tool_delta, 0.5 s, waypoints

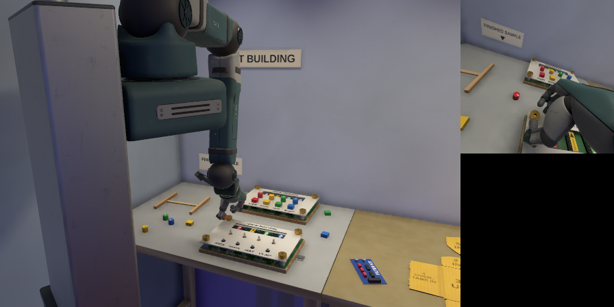R -13 501 1100, -27 93 26, 69 0 72, 18, tips 16 24 106, 17 70 108, 7 43 74. Base. Camera 550, 0 26 97, 100 1 0

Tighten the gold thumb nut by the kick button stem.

R492462480499475461499t500500500i500500500m500500499 B500500500
